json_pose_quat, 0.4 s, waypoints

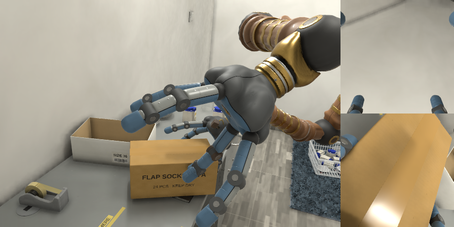R 675 107 136, 69 38 -62, 48 -88 0, 158, tips 0 -90 179, 116 0 177, 2 87 179, -142 1 160. L 550 603 438, 65 50 -57, -14 -66 -74, 195, tips 0 110 179, 110 0 179, 0 -110 179, -110 0 179. Camera 409 954 669, 34 -85 -40, -92 -38 3
{"right": {"position": [0.675, 0.107, 0.136], "rotation": [0.110, -0.872, -0.222, -0.423], "gripper": 0.158, "thumb": [0.000, -0.090, 0.179], "index": [0.116, 0.000, 0.177], "middle": [0.002, 0.087, 0.179], "ring": [-0.142, 0.001, 0.160]}, "left": {"position": [0.550, 0.603, 0.438], "rotation": [0.358, -0.863, 0.204, -0.293], "gripper": 0.195, "thumb": [0.000, 0.110, 0.179], "index": [0.110, 0.000, 0.179], "middle": [0.000, -0.110, 0.179], "ring": [-0.110, 0.000, 0.179]}}

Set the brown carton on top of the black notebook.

{"right": {"position": [0.669, 0.104, 0.139], "rotation": [0.108, -0.870, -0.224, -0.425], "gripper": 0.163, "thumb": [0.000, -0.093, 0.179], "middle": [0.001, 0.091, 0.179], "ring": [-0.141, 0.001, 0.160]}, "left": {"position": [0.550, 0.604, 0.438], "rotation": [0.358, -0.862, 0.205, -0.293]}}
